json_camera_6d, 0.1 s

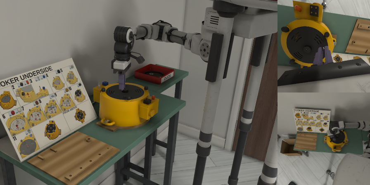R -73 -29 1294, -4 92 40, -23 38 -90, 9. Base. Camera 1447, 4 -91 -41
{"arm": {"position": [-0.073, -0.029, 1.294], "rotation": [0.972, 0.130, -0.194, -0.230, 0.378, -0.897], "gripper": 0.009}, "base": [0.000, 0.000, 0.000]}

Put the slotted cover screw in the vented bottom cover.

{"arm": {"position": [-0.064, -0.053, 1.337], "rotation": [0.979, -0.049, 0.200, 0.202, 0.404, -0.892], "gripper": 0.000}, "base": [0.000, 0.000, 0.000]}
